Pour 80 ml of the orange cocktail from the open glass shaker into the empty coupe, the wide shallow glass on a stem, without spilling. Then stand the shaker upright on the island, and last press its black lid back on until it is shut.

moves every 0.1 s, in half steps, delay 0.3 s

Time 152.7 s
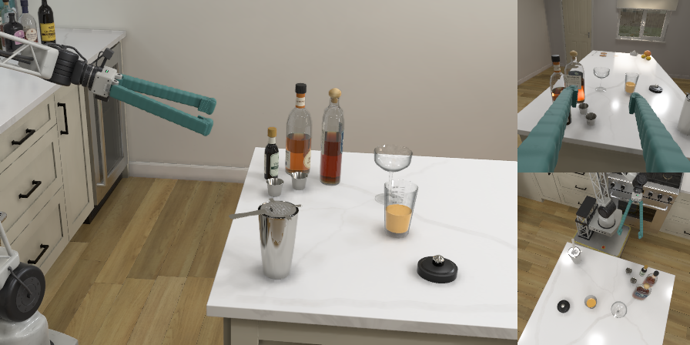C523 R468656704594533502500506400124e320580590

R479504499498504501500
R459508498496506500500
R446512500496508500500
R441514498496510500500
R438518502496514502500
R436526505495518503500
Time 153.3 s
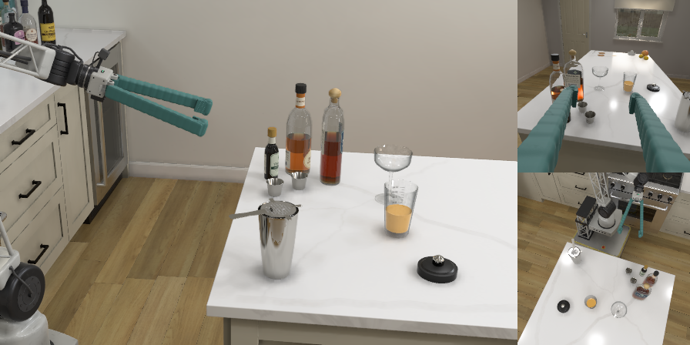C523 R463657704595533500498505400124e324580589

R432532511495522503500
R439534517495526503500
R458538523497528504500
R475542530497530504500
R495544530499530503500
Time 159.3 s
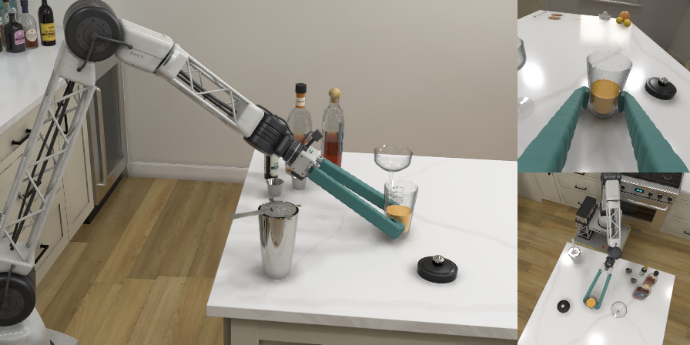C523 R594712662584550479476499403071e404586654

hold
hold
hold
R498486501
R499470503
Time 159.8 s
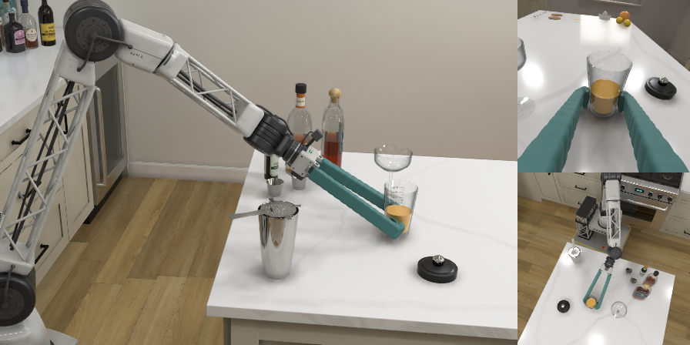C523 R594712662584550479476499403070e404586654

R494450510498496501500
R484440521495494503500
R472440543488488504500
R468452556483482506500
R475462553477478507500
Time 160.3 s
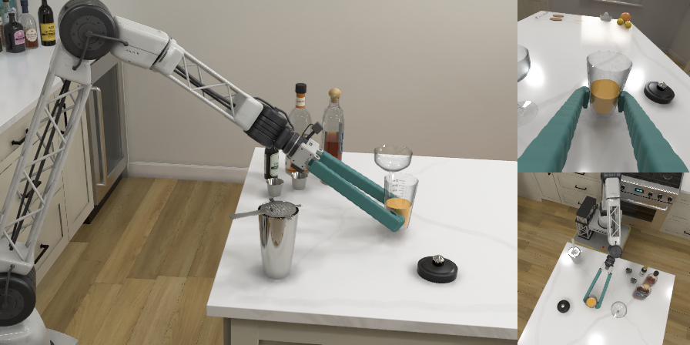C523 R593706663584551480477498403070e401585653

R488470539473476509500
R505474524472474507500
R515474513472476507500
R522476505471476505500
R526476503470478503500
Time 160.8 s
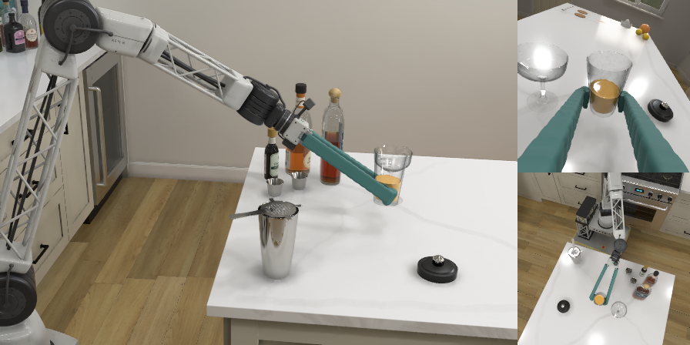C523 R588696675583553484495478403070e392582653

R529476504470478502500
R529476504470478502500
R527476505469478500500
R528474506470478497500
R526476507472480498500
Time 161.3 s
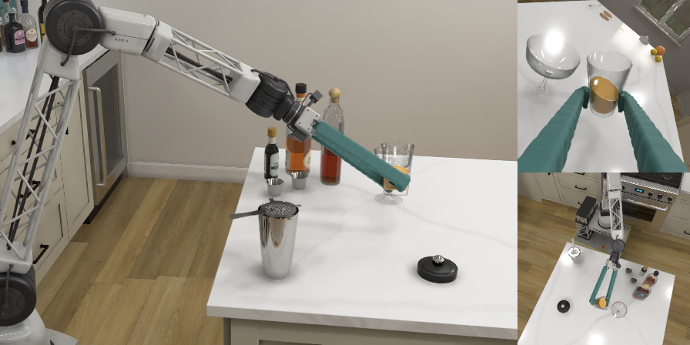C523 R594690676584553487516453413070e393582653

R521480507476482496500
R518480509480484496500
R515482508483486497500
R512486505486490498500
R507490505492492497500
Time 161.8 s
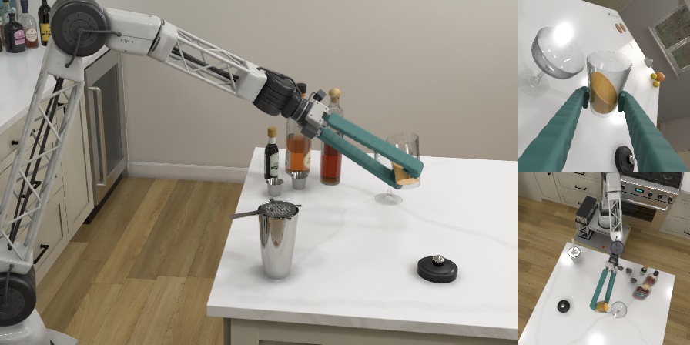C523 R601685678587549490530433432070e396583653

R504492504496496497500
hold
R498496501500500500500
R497496499
hold
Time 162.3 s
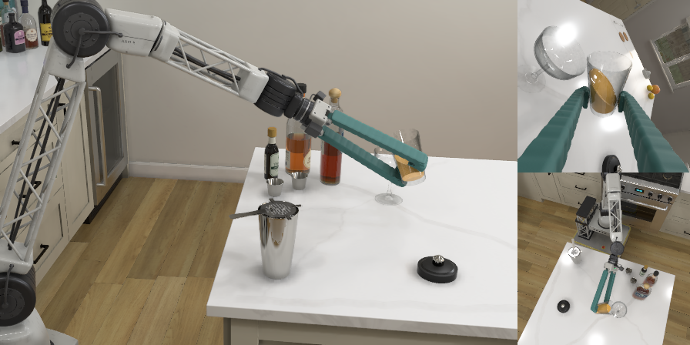C523 R604683679588546492533426441070e397584653

hold
hold
hold
hold
hold
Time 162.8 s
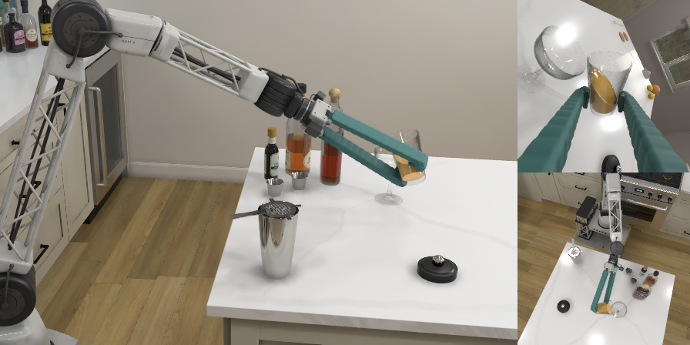C523 R604683679588546492533426441070e397584653

hold
hold
hold
hold
hold
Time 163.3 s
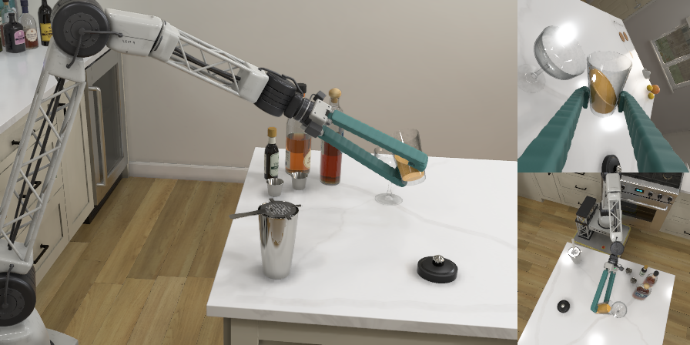C523 R604683679588546492533426441070e397584653

hold
hold
hold
hold
hold
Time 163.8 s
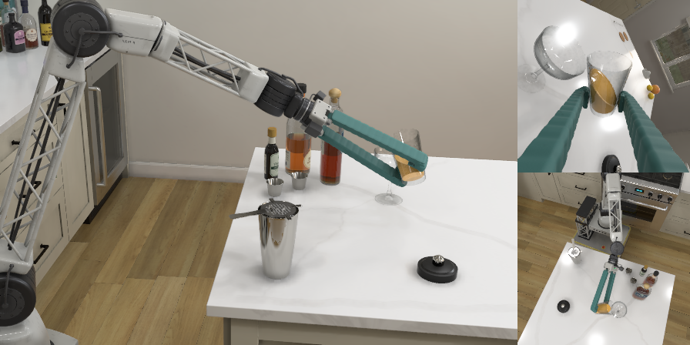C523 R604683679588546492533426441070e397584653

hold
hold
hold
hold
hold
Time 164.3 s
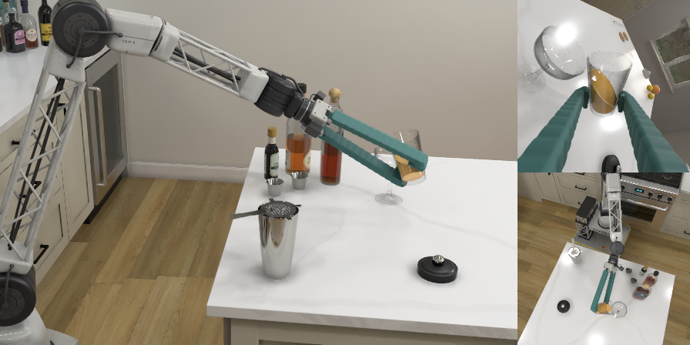C523 R604683679588546492533426441070e397584653

hold
R504490507493494499500
R506484513483490497500
R504482513479494495500
R500484513481498494500
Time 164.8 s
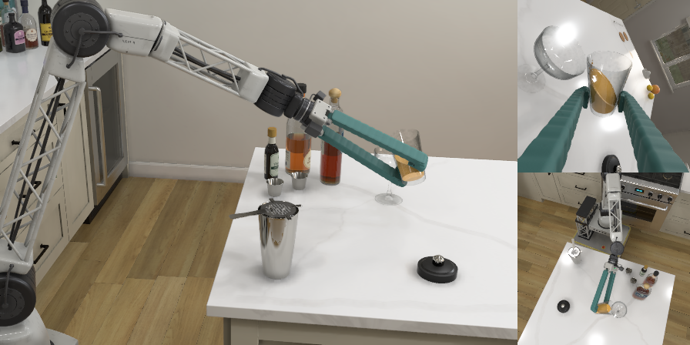C523 R604683679588546492534426442070e397584653

R495484513481500494500
R494486514479500495500
R496488511480500496500
R500490504482500495500
R500490500487498497500
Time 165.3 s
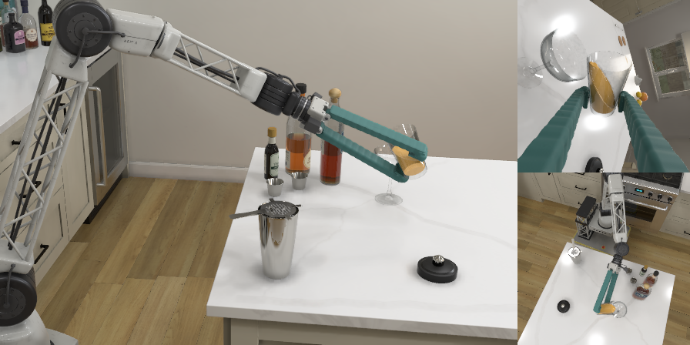C523 R604679683591540488532415458070e398584655

R499494498492498497500
R497494499495500498500
R497494499495500498500
R498494501493500499500
hold
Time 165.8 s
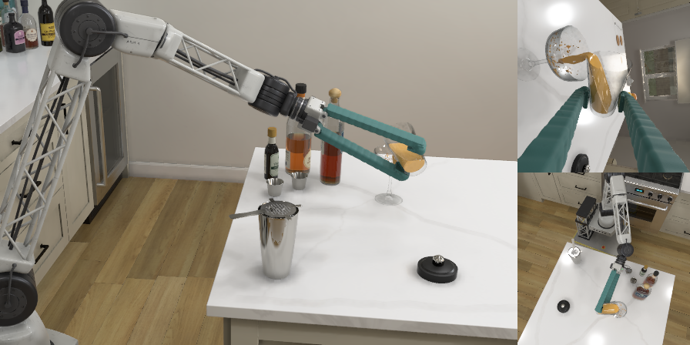C523 R604677684592536483529409469070e399585658

R500496500495500498500
R500494500495500498500
R498494501495500498500
R498492501495500498500
R498492501495500498500
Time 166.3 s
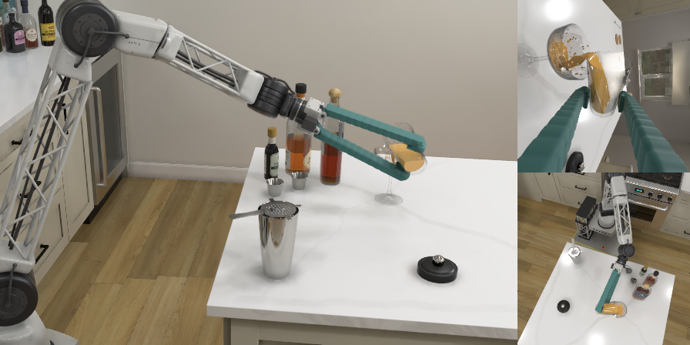C523 R604676683592533481528407475070e399585659

R500494500495500498500
R498494501495500498500
R498494501496500500500
R498494501496502500500
hold
